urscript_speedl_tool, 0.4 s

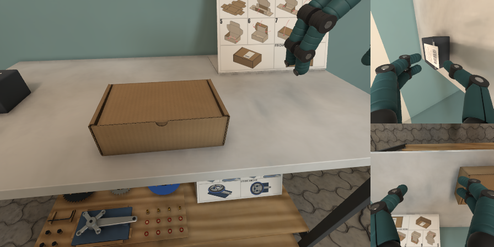R 200 78 238, -2 99 15, -99 1 -14, 92, tips 0 -55 146, 12 54 147, -12 54 146. L -479 133 258, -2 46 89, -10 88 -46, 40, tips 0 29 145, 12 -28 147, -12 -28 146. Base. Head -8 39. Camera 1047, 0 63 78, 100 0 0

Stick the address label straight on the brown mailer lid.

speedl(in_tool([0.000, 0.000, 0.000, 0.00, 0.00, 0.00]), a=5) # right
rq_move(68) # right
set_thumb([0.000, 0.000, 0.000]) # right
set_index([0.000, 0.000, 0.000]) # right
set_middle([0.000, 0.000, 0.000]) # right
speedl(in_tool([-0.045, 0.005, 0.026, 0.17, -0.17, -0.29]), a=5) # left
rq_move(175) # left
set_thumb([0.000, 0.000, 0.000]) # left
set_index([0.000, 0.000, 0.000]) # left
set_middle([0.000, 0.000, 0.000]) # left
set_base([0.000, 0.000, 0.000])
set_head([0.00, 0.00])
